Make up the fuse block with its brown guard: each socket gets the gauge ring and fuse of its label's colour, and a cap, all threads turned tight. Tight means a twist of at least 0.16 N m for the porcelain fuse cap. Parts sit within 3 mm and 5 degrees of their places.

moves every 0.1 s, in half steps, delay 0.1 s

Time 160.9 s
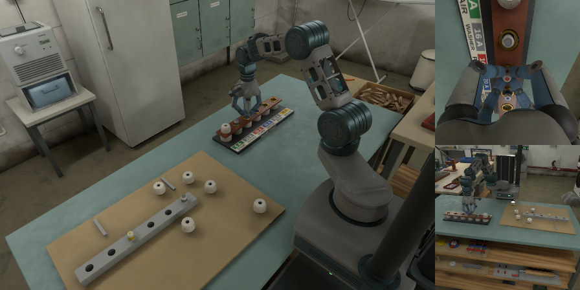C540 R523673512500600500498500600015t500482655i517500655m500516655r483500655e561577458

R500508500
hold
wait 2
Rt500502499i494500497m500496498r506500497
Rt500499500i499500500m500499500r499500500
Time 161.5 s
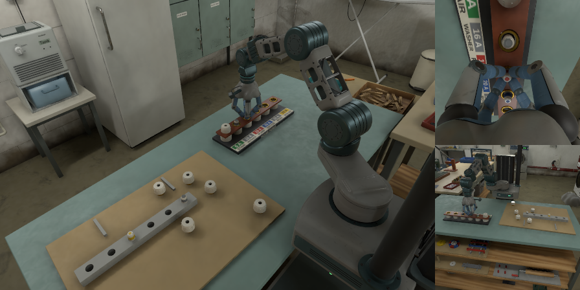C540 R523675512500600500498500600015t500482655i517500655m500516655r483500655e560578459

Rt500498500i502500500m500502500r498500500
Rt500496500i504500500m500504500r496500500
Rt500488501i513500501m500513501r488500501
Rt500488502i515500502m500515502r486500502
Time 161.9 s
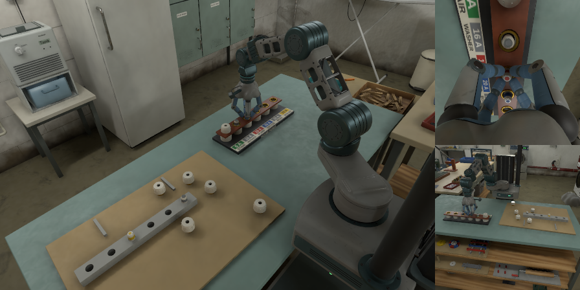C540 R523675512500600500498500600020t500479655i519500655m500518655r480500655e560578459

Rt500490502m500513502r488500502
Ri507500501
Rt500497501
Rr498500500
R500488500
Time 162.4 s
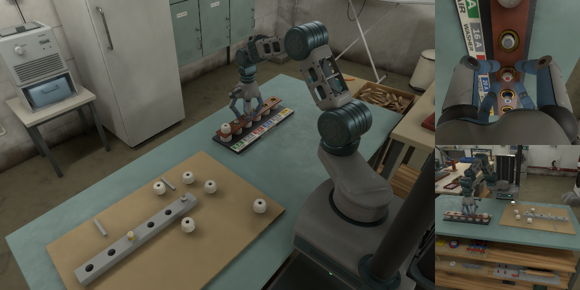C540 R523675512500600500498500600048t500467657i534500657m500533657r467500657e560578459

R498468499m500501500
R490452481
R475446452
R457454420
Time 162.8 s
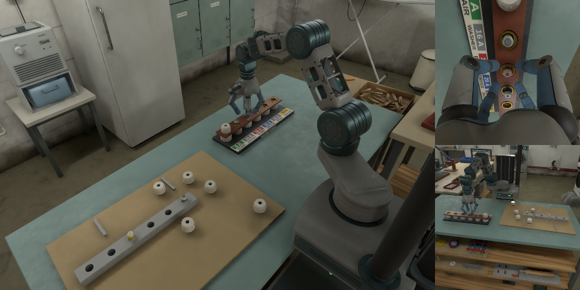C540 R523669511500600500498500600050t500465657i534500657m500535657r465500657e561576456

R444472394
R438490381
R435498377
R435500377
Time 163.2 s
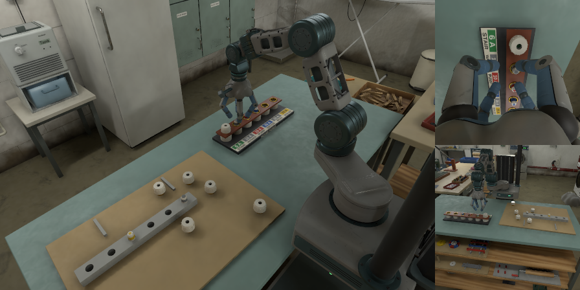C540 R512663491500600500498500600050t500465657i534500657m500535657r465500657e559569444

R435500377e482488451
R435500376
R437500376
R435500377
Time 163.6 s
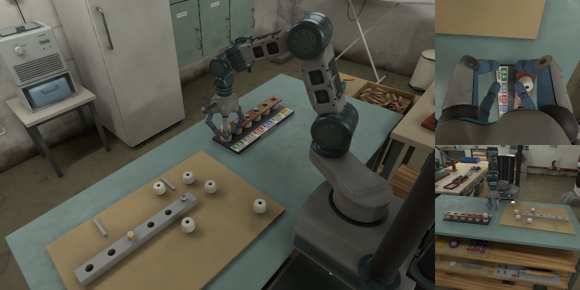C540 R500663468500600501498499600050t500465657i534500657m500535657r465500657e554566433

R435500377
R437500378
R435500377
R435500377
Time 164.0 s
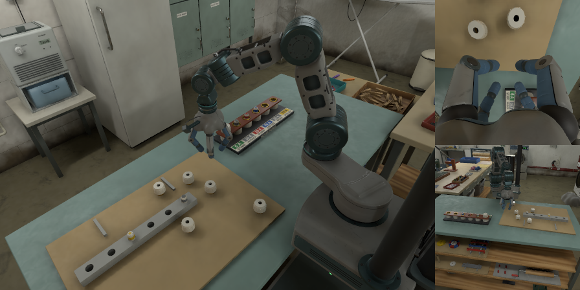C540 R485663440500600500498500600050t500465657i534500657m500535657r465500657e547565423

R438500381
R443500389
R447504401
R457512420
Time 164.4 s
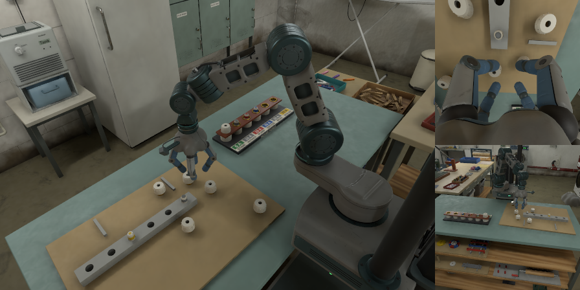C540 R472663415501600500498500600050t500465657i534500657m500535657r465500657e536566412

R469522439
R480526463
R491526484
R497520497
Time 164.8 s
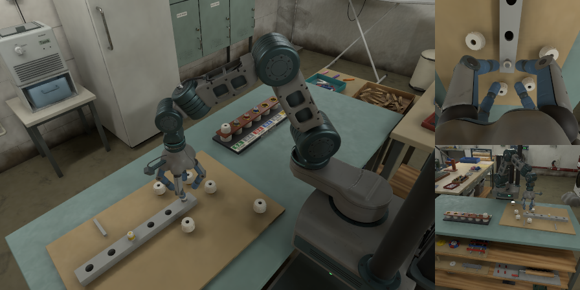C540 R464667401501600500498500600050t500465657i534500657m500535657r465500657e528568406

hold
hold
hold
R502518501t500512500i489500500m500489500r511500500
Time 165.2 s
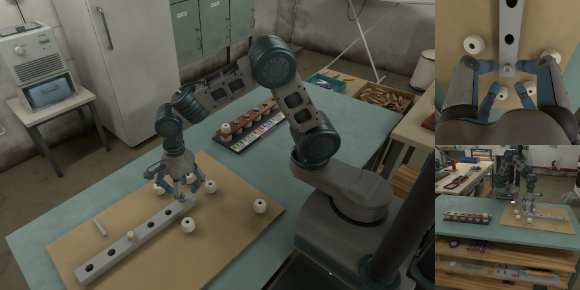C540 R464669401500600500498500600050t500465657i534500657m500535657r465500657e527569405

R502536501e489514507
R502542501t500511500i489500500m500489500r511500500
R499534502i495500500m500495500r505500500
R500520500i499500500m500499500r501500500
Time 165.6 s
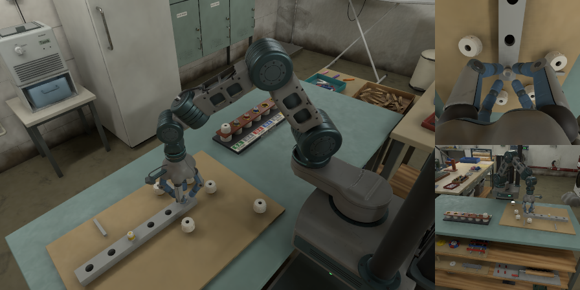C540 R464675401501600500498500600029t500477658i525500657m500525657r475500657e525571406

R500512500t500505498i494500498m500494498r506500498
Rt500500499i499500500m500498500r502500500
Rt500499500
Ri501500501
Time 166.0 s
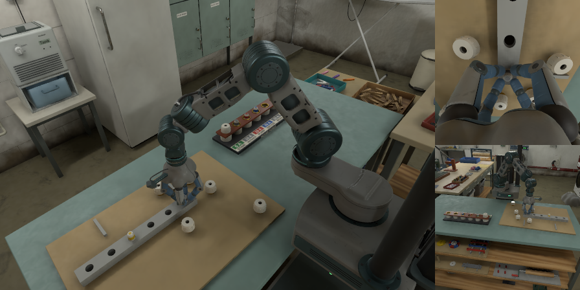C540 R464678401500600500498500600020t500481656i520500657m500520656r480500656e523572406

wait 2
Rt500504500i495500500m500496500r504500500
hold
Rt500505500i495500500m500496500r504500500
Rt500502500m500495500r505500500
